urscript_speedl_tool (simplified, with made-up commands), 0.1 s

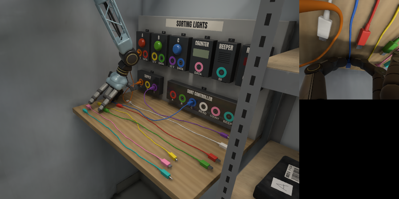R -202 439 966, -39 92 6, -43 -12 -89, 8, tips 0 -18 158, 30 123 158, 0 14 160, -30 126 156. Camera 447, 1 40 92, 100 -3 0

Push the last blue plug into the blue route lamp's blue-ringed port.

speedl(in_tool([0.000, 0.000, 0.000, 0.00, 0.00, 0.00]), a=5)
rq_move(255)
set_thumb([0.000, 0.000, 0.000])
set_index([0.000, 0.000, 0.000])
set_middle([0.000, 0.000, 0.000])
set_ring([0.000, 0.000, 0.000])
